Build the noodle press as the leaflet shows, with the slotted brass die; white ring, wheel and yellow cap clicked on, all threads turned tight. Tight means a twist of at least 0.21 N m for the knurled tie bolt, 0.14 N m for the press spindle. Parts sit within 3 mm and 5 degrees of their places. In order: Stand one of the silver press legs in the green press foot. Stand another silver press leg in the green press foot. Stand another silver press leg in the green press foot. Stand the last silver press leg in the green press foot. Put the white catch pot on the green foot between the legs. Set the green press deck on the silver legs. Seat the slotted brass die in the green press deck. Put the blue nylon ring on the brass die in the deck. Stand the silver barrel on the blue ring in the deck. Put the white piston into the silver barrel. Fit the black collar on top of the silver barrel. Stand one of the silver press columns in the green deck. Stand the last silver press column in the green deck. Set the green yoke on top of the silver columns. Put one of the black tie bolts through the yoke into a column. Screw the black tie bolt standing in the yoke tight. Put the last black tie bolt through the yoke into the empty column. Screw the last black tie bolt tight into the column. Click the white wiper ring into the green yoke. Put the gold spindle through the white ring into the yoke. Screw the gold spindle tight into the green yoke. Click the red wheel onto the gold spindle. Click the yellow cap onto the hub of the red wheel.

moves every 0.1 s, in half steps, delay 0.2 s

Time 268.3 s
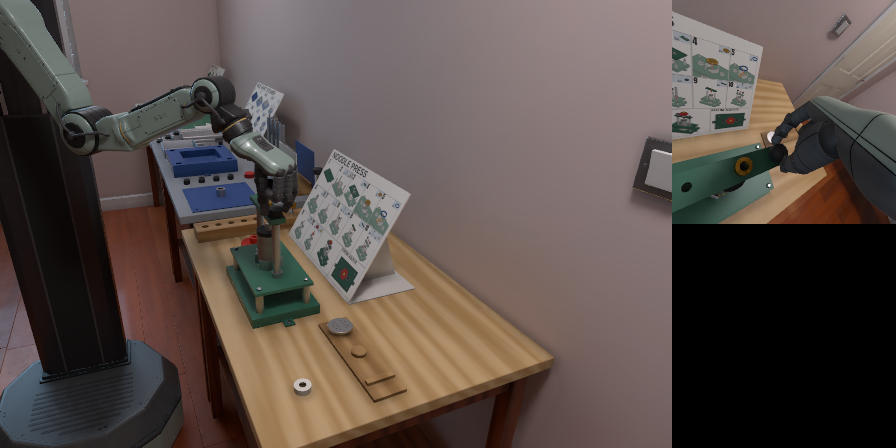C523 R469593490500600500593500462004t505539649i536572650m508553584r486550575e361562521

Rt514511496i492489495
Rt515513496i493489495
Ri494488496
Rt512516496i496487496
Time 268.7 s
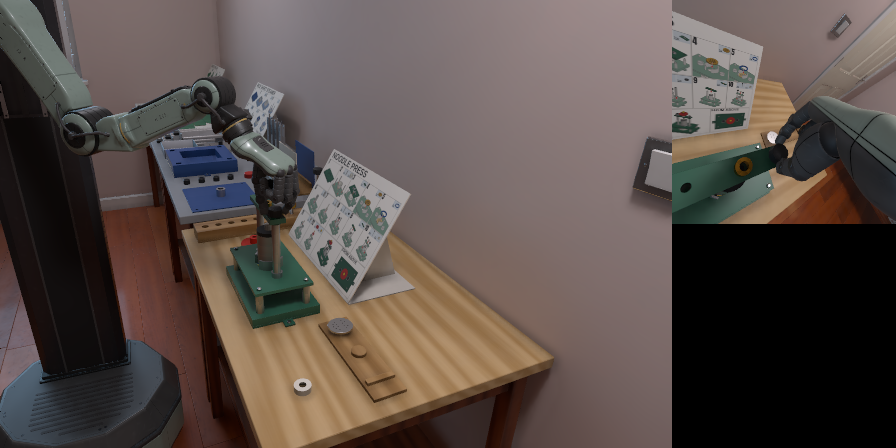C523 R469593490500600500593500462011t512534649i527576650m508553584r486550575e361562521

Rt505500499i496501500
Rt503498499i498503500
Rt501496499i499505500
Rt498497500i502504500
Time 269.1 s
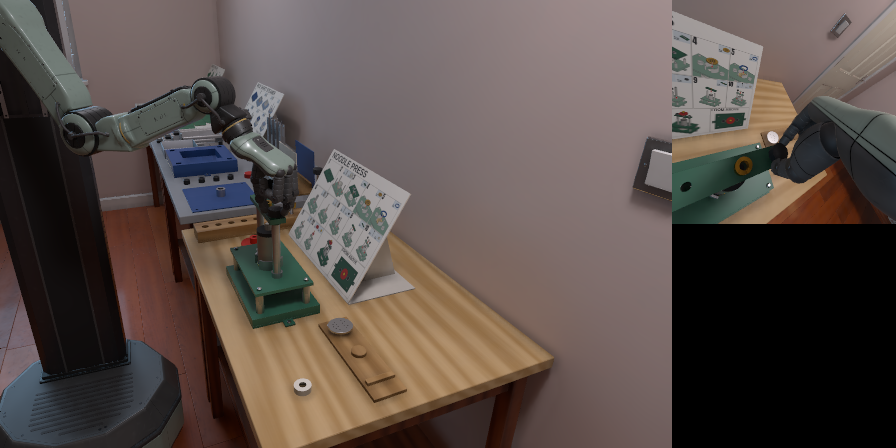C523 R469593490500600500593500462015t518532649i521578650m508553584r486550575e361562521

Rt491500500i509501500
Rt485505500i515496500
Rt483510500i516491500
Rt490510500i510491500
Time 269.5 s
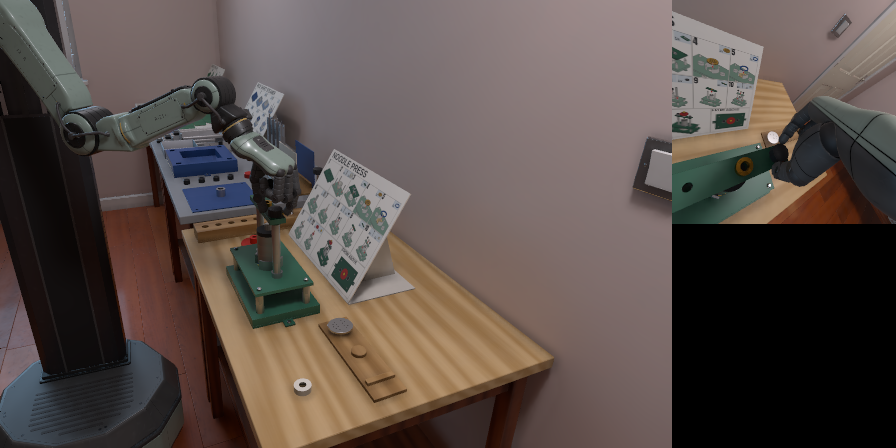C523 R469593490500600500593500462017t510530649i531581650m508553584r486550575e361562522

Rt500511500i501490499
Rt509513499i494487497
Rt512514499i492486496
Rt513508500i493490497
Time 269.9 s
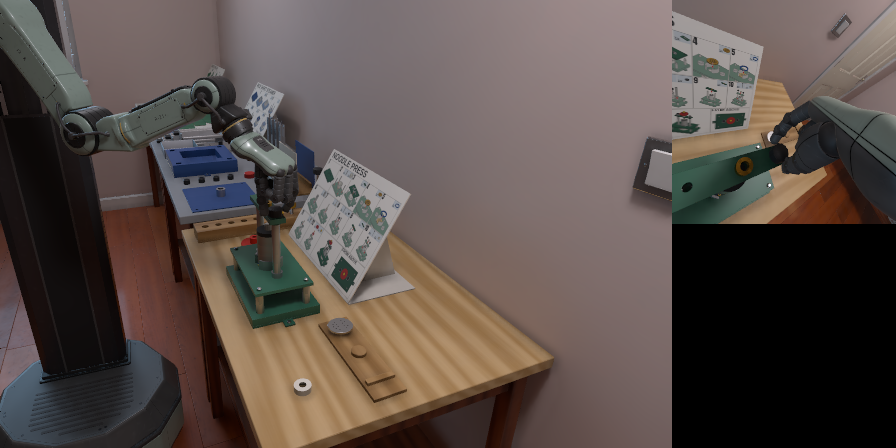C523 R469593490500600500593500462001t502541649i539570650m508553584r486550575e361562522

Rt513508499i493490496
Rt514508498i493490495
Rt514510497i493490495
Rt514511497i492490495
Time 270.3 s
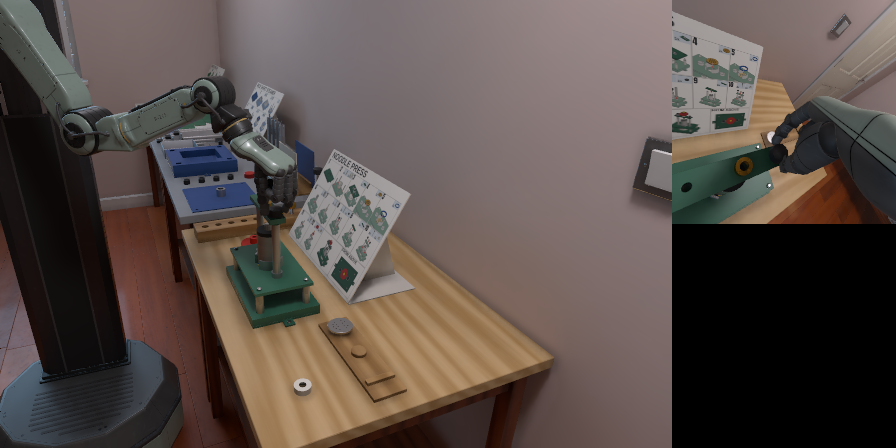C523 R469593490500600500593500462005t506539649i535572650m508553584r486550575e361562521

Rt514512496i492489495
Rt514513496i492488496
Rt513515496
Rt512516496i496487496
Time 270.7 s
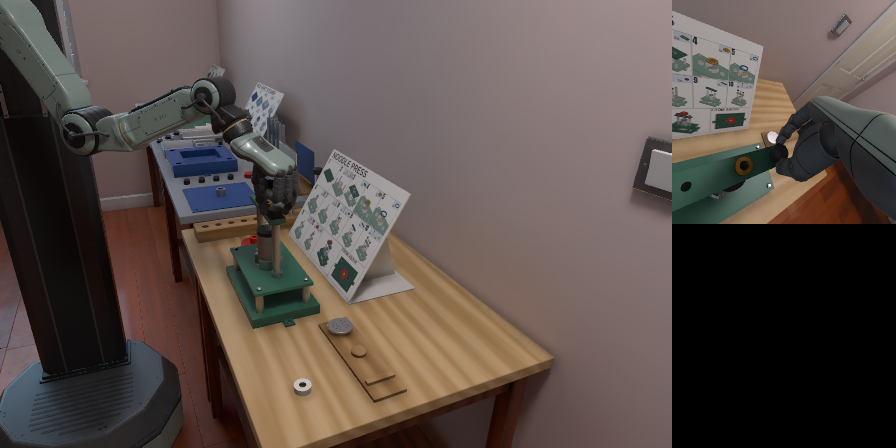C523 R469593490500600500593500462011t512534649i526576650m508553584r486550575e361562521

Rt506499500i497503500
Rt506496500i499506500
Rt503496500i501505500
Rt495498500i506502500
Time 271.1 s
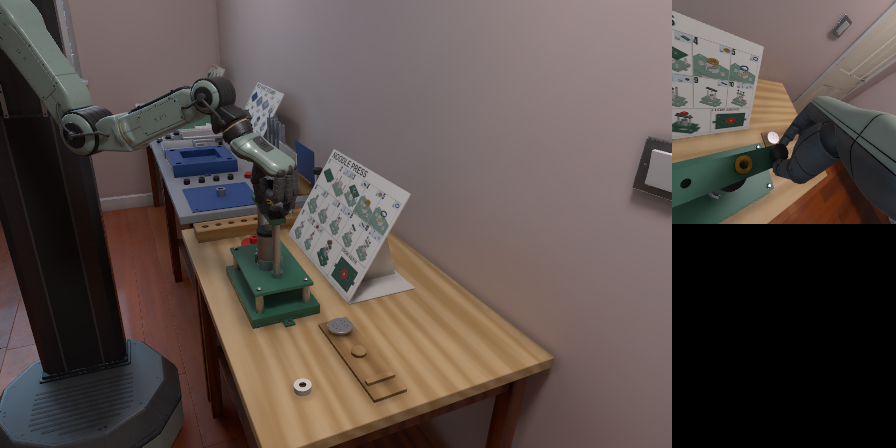C523 R469593490500600500593500463016t518531649i521580650m508553584r486550575e361562521

Rt487503500i513497500
Rt483508500i516493500
Rt486510500i513491500
Rt496510499i504491499
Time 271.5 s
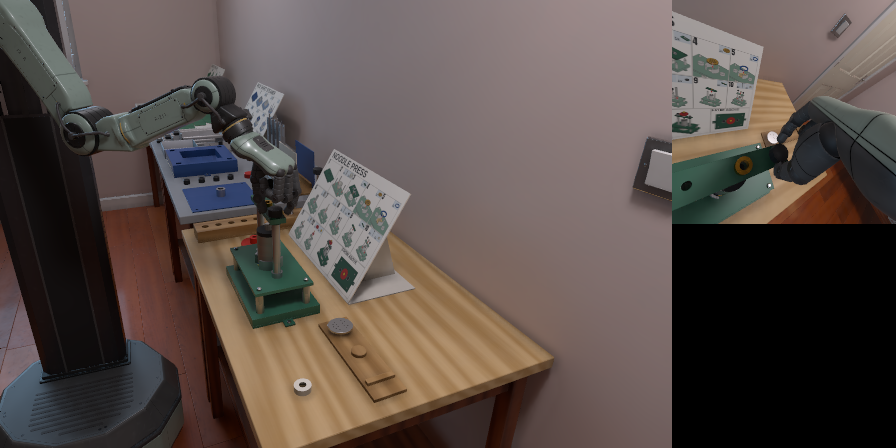C523 R469593490500600500593500462015t506532649i534579650m508553584r486550575e361562522

Rt506513499i496488498
Rt512514499i492486496
Rt513508500i493489497
Ri494490496
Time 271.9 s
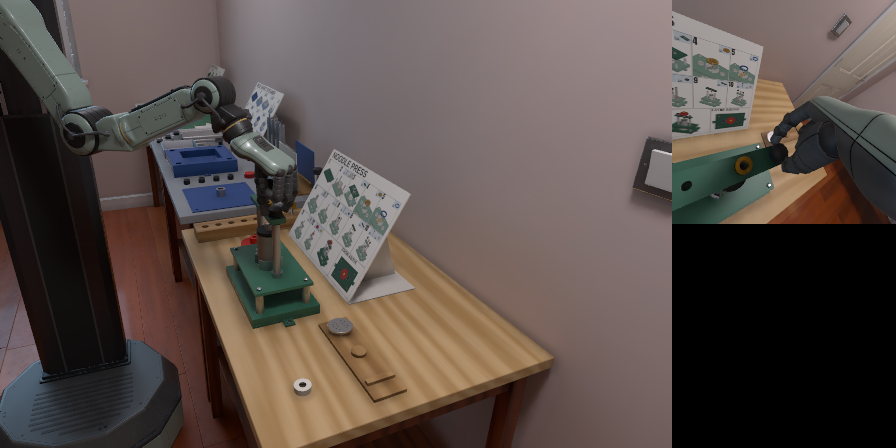C523 R469593490500600500593500462000t502542649i538570650m508553584r486550575e361562521

Rt513508499i493491496
Rt515508498i493491495
Rt516508498i492491496
Rt517509497i492490495
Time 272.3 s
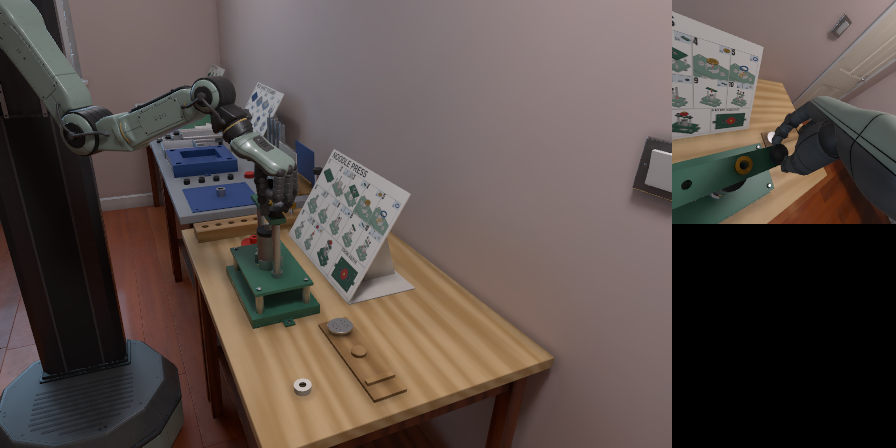C523 R469593490500600500593500463003t503540648i534572650m508553584r486550575e361562521

Rt518511497i492490496
Rt519512497i494489496
Rt518514497i496488496
Rt509497500i496503500
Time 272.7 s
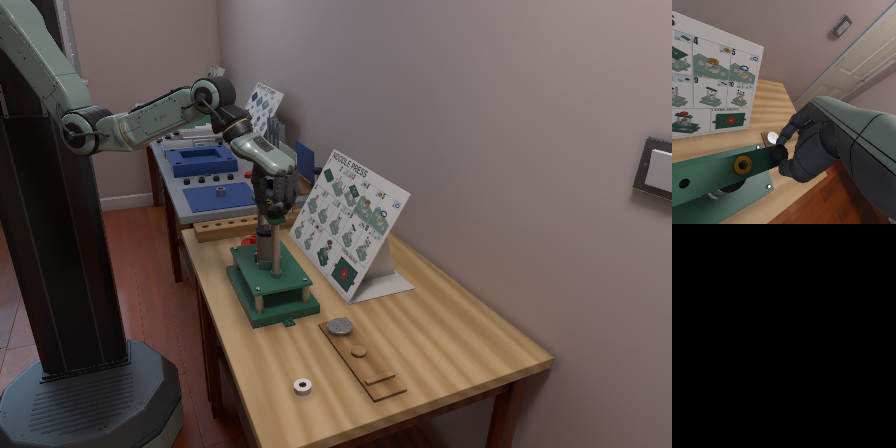C523 R469593489500600500593500463009t510536648i525575649m508553584r486550575e361562521

Rt505493501i498507501
Rt503492501i499508501
Rt499496500i504505500
Rt490500500i510499500
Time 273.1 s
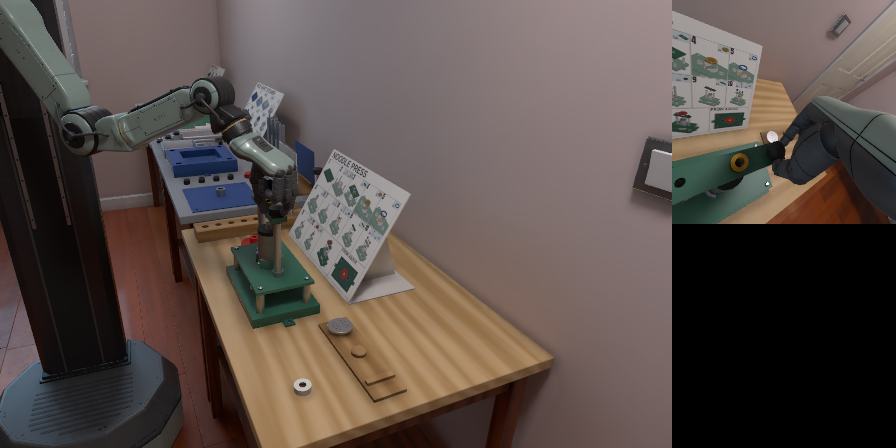C523 R469593490500600500593500462017t518531649i521581650m508553584r486550575e361562521

Rt484506500i515494500
Rt484509500i515491500
Rt491510500i508491499
Rt502511499i499490498
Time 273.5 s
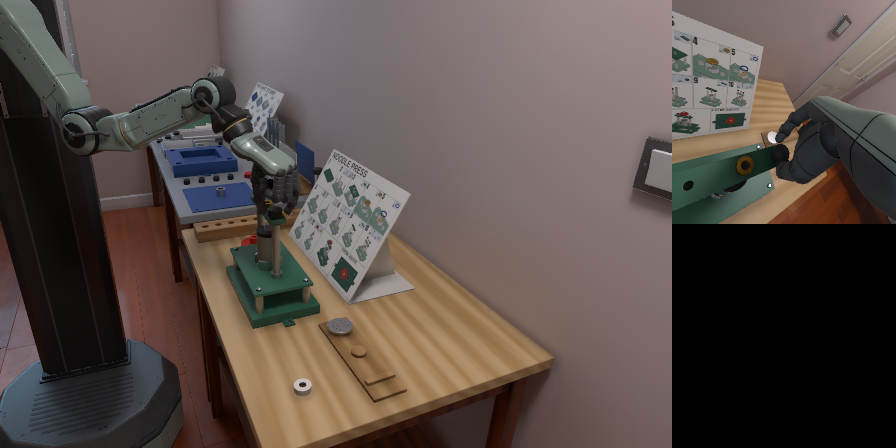C523 R469593490500600500593500462011t503534649i537577650m508553584r486550575e361562522

Rt510514499i493487497
Rt512514498i492487496
Rt513509500i494490497
Rt514508499i494491496
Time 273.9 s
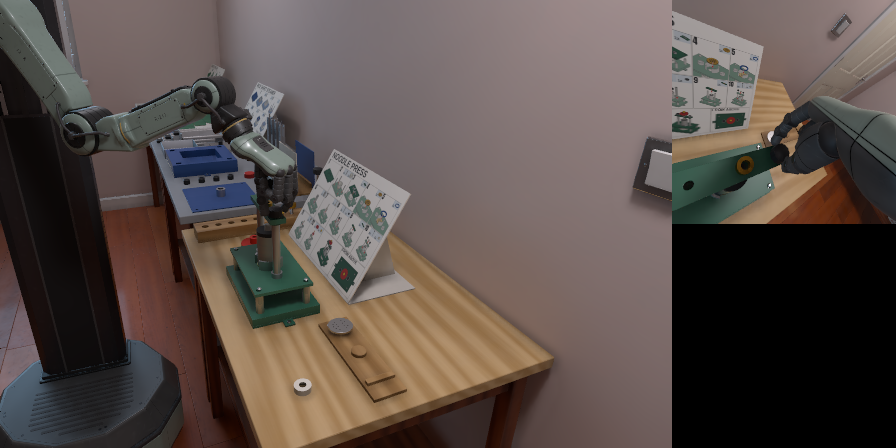C523 R469593490500600500593500462001t502541649i537570649m508553584r486550575e361562522

Rt515509499i494491496
Rt516509498i493491496
Rt517510498i492491496
Rt518511497i492491496
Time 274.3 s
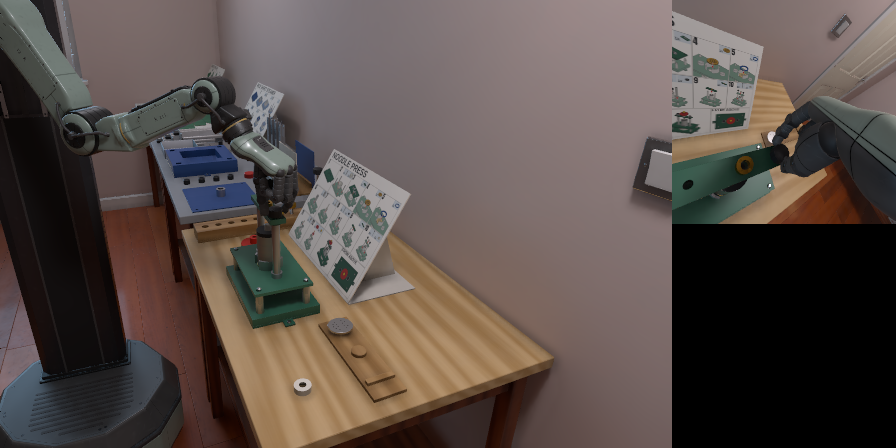C523 R469593490500600500593500463004t504539648i534572650m508553584r486550575e361562521

Rt519512497i493490496
Ri494489496
Rt518514497
Rt513511498i498492497
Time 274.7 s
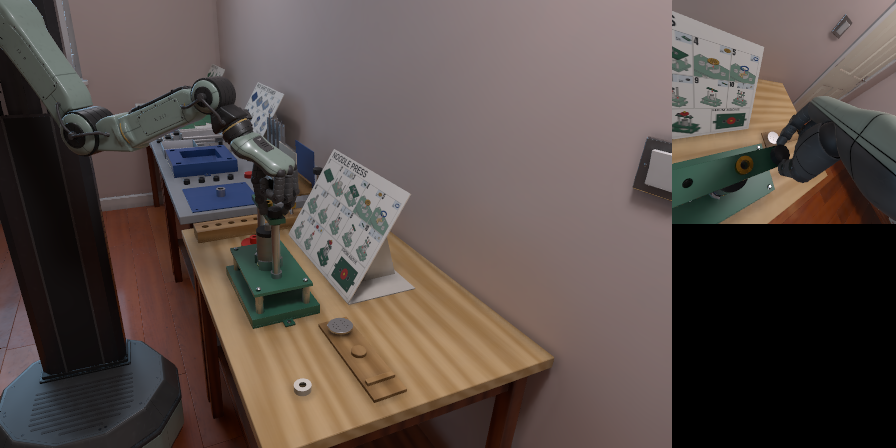C523 R469593490500600500593500463010t508534648i525575650m508553584r486550575e361562521

Rt507501499i499500499
Rt504494500i499507500
hold
hold
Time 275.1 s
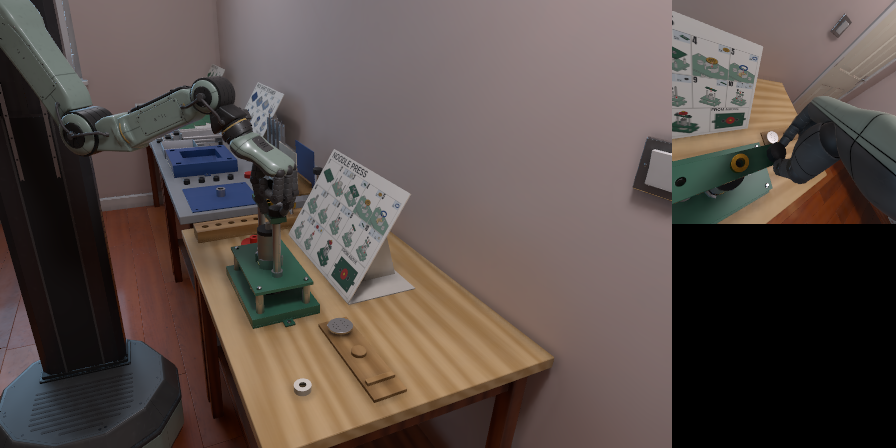C523 R469593489500600500593500463015t517532648i521579649m508553584r486550575e361562521

hold
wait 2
Rm500500502r500499502
Ri499500500m500500503r500498505
hold
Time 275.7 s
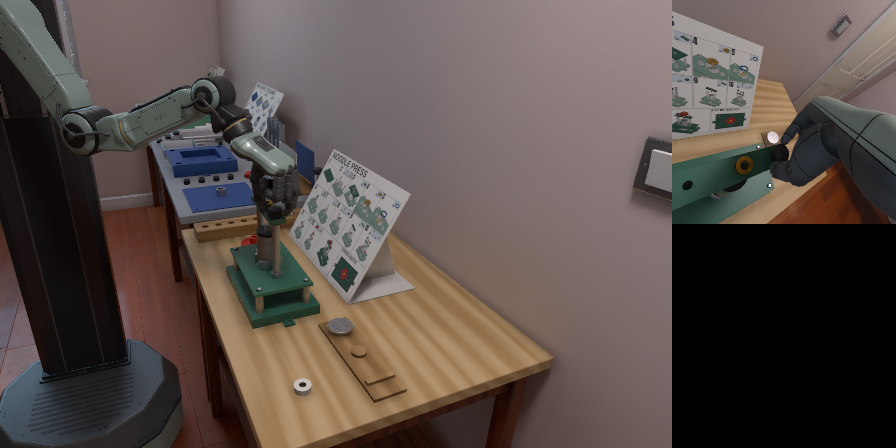C523 R469593490500600500593500462020t519529649i521583650m508553585r487550575e361562522

Rt501497500i499504500m499500503
Rt501496500
R500494500500498500500m500500502
R500478502i500502500m500500501
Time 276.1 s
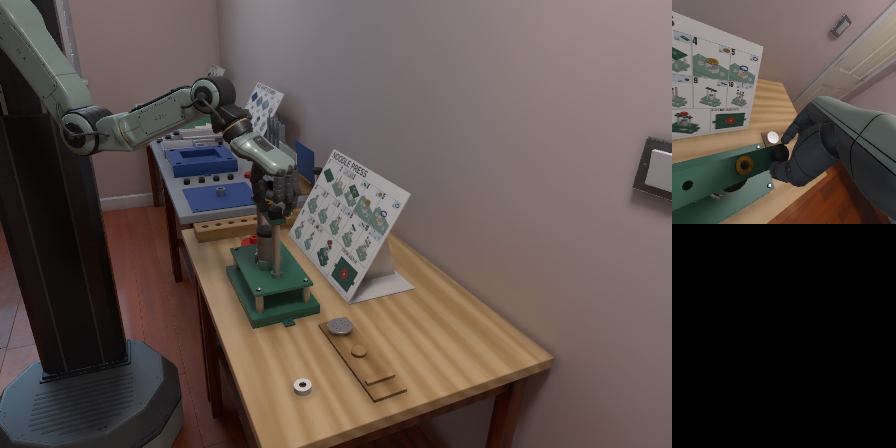C523 R469593490500600500593500462024t520526649i520586650m508553589r487548579e361562522

R502468516
R506470542500496500500
R509478567500492500500
R512484587500488500500
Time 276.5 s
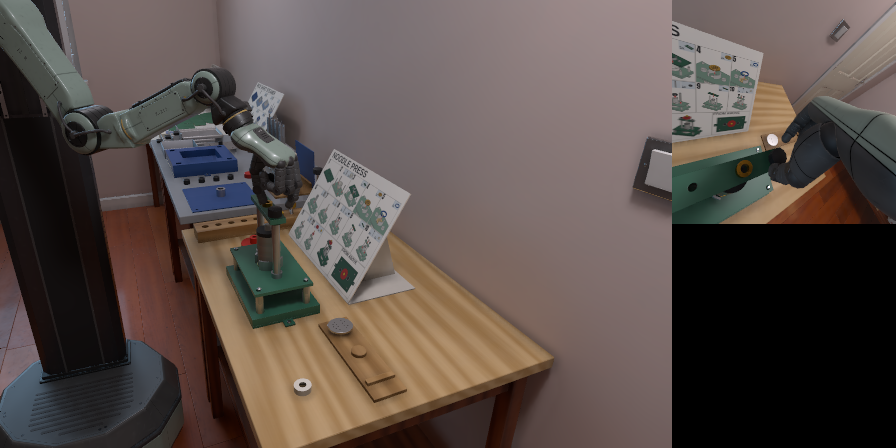C523 R470588494500600500593500464026t520525649i520588650m508553590r487548580e362561523

R513490599500488502500
R516492603500488502500
R516494603500486500500
R514498603500486500500
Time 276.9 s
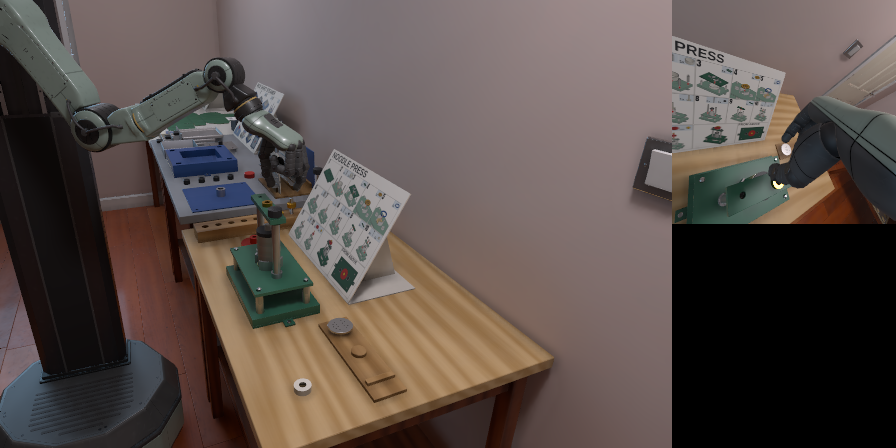C523 R473585515500600500596500473026t520525649i520588650m508553590r487548580e364561530

R514498605502486500500
R514498605502486500500
R516498603500488500500
R516498603500488500500
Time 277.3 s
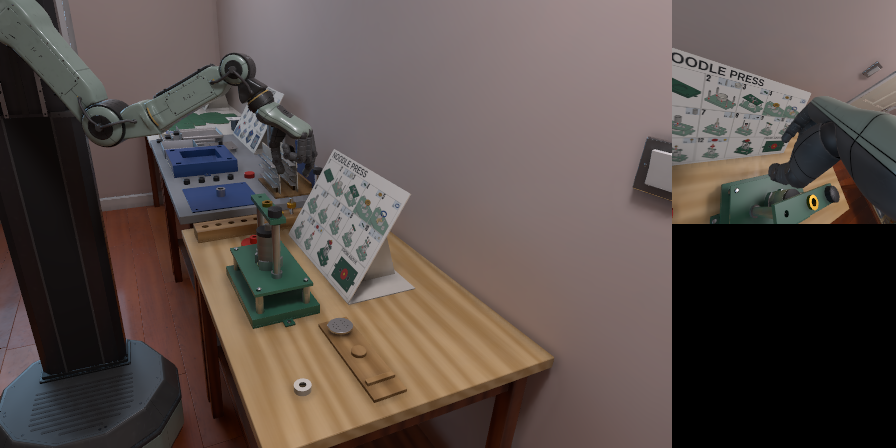C523 R477584538500600500599500483026t520525649i520588650m508553590r487548580e366560539

R514498603502486500500
R514498603502486500500
R516496603502488498500
R514498603500488498500
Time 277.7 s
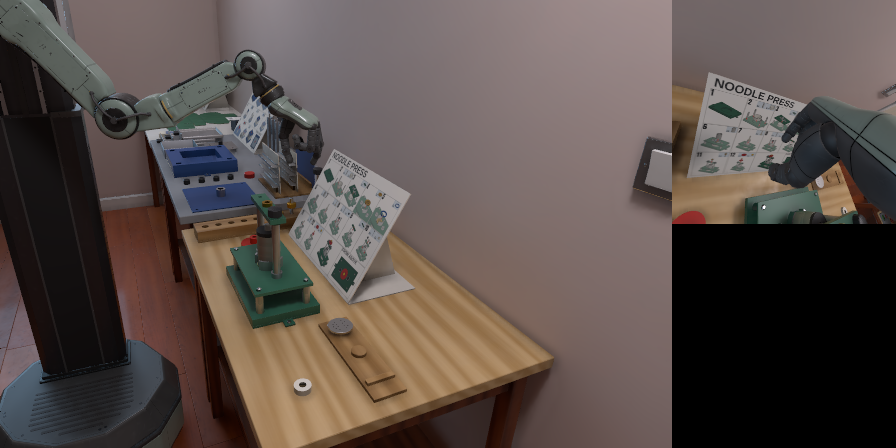C523 R480584561499600500600500493026t520525649i520588650m508553590r487548580e370557547

R514498603500486500500
R514498603502486500500
R514498603502486500500
R514502603502486498500
